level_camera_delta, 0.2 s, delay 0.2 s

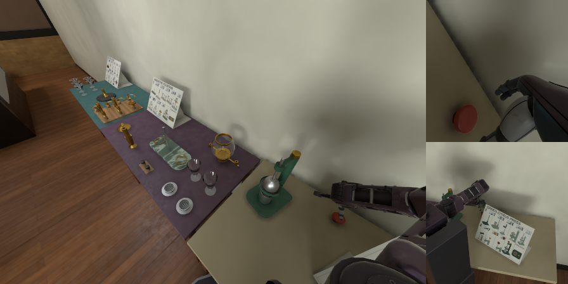R 544 627 261, 30 90 -32, 73 1 69, 76, tips 13 -5 104, 20 84 105, 6 84 105, -8 34 56, -18 33 49. Base. Head -14 43. Camera 716, 0 68 73, 100 0 0

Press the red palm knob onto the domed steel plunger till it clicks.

R506527493499503498501t500499500i500500500m500500500r500500500l500500499 B500500500
